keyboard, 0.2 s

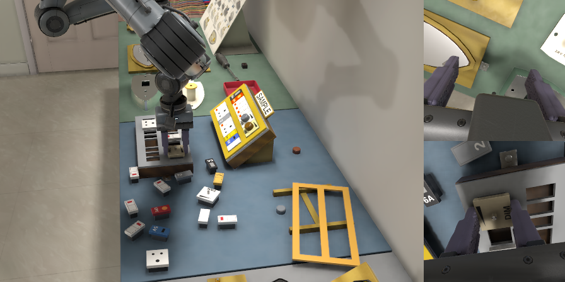R -98 730 1104, 0 100 0, -99 0 -16, 43. L -174 638 1701, 6 99 16, 35 12 -93, 94. Base. Camera 789, 0 54 84, 100 0 0

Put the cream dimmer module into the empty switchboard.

R> f9 x12
